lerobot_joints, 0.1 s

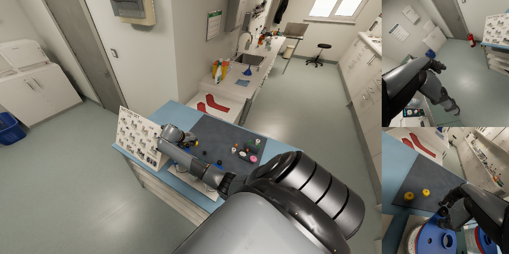R joints 13 13 -14 83 -20 -103 103, 524 -346 167, -1 0 -100, -4 -100 0, 42, tips 17 18 124, 26 76 125, 6 76 125, -13 40 64. L joints -24 71 65 127 90 -97 16, 371 482 601, 0 0 -100, -100 0 0, 96, tips 17 13 122, 29 -106 123, 6 -107 125, -18 -107 121. Torso joints 928. Base. Head -38 45. Camera 114 -50 825, 56 -44 -71, -62 -79 0
{"right_j1.pos": 13.2, "right_j2.pos": 13.3, "right_j3.pos": -14.2, "right_j4.pos": 82.7, "right_j5.pos": -19.8, "right_j6.pos": -102.6, "right_j7.pos": 103.0, "right_grip.pos": 44, "right_thumb_x.pos": 16.6, "right_thumb_y.pos": 17.7, "right_thumb_z.pos": 123.6, "right_index_x.pos": 26.2, "right_index_y.pos": 76.0, "right_index_z.pos": 124.8, "right_middle_x.pos": 5.6, "right_middle_y.pos": 76.4, "right_middle_z.pos": 125.0, "right_ring_x.pos": -13.2, "right_ring_y.pos": 40.1, "right_ring_z.pos": 63.7, "left_j1.pos": -24.2, "left_j2.pos": 70.9, "left_j3.pos": 65.3, "left_j4.pos": 127.2, "left_j5.pos": 89.9, "left_j6.pos": -97.1, "left_j7.pos": 15.8, "left_grip.pos": 100, "left_thumb_x.pos": 16.9, "left_thumb_y.pos": 12.7, "left_thumb_z.pos": 121.9, "left_index_x.pos": 29.1, "left_index_y.pos": -106.0, "left_index_z.pos": 123.5, "left_middle_x.pos": 5.6, "left_middle_y.pos": -106.9, "left_middle_z.pos": 124.6, "left_ring_x.pos": -18.0, "left_ring_y.pos": -107.0, "left_ring_z.pos": 121.0, "t1.pos": 927.9, "forward.pos": 0.0, "left.pos": 0.0, "turn_left.pos": 0.0, "pan.pos": -38.1, "tilt.pos": 45.0}

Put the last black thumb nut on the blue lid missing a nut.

{"right_j1.pos": 13.2, "right_j2.pos": 13.3, "right_j3.pos": -14.2, "right_j4.pos": 82.7, "right_j5.pos": -19.8, "right_j6.pos": -102.5, "right_j7.pos": 103.0, "right_grip.pos": 44, "right_thumb_x.pos": 16.7, "right_thumb_y.pos": 16.8, "right_thumb_z.pos": 123.6, "right_index_x.pos": 26.4, "right_index_y.pos": 76.2, "right_index_z.pos": 124.8, "right_middle_x.pos": 5.6, "right_middle_y.pos": 76.8, "right_middle_z.pos": 125.0, "right_ring_x.pos": -13.1, "right_ring_y.pos": 40.1, "right_ring_z.pos": 66.7, "left_j1.pos": -24.2, "left_j2.pos": 70.9, "left_j3.pos": 65.3, "left_j4.pos": 127.2, "left_j5.pos": 89.9, "left_j6.pos": -97.0, "left_j7.pos": 15.8, "left_grip.pos": 100, "left_thumb_x.pos": 16.9, "left_thumb_y.pos": 12.7, "left_thumb_z.pos": 121.9, "left_index_x.pos": 29.1, "left_index_y.pos": -106.0, "left_index_z.pos": 123.5, "left_middle_x.pos": 5.6, "left_middle_y.pos": -106.9, "left_middle_z.pos": 124.6, "left_ring_x.pos": -18.0, "left_ring_y.pos": -107.0, "left_ring_z.pos": 121.0, "t1.pos": 928.0, "forward.pos": -0.1, "left.pos": 0.0, "turn_left.pos": 0.0, "pan.pos": -38.0, "tilt.pos": 45.0}
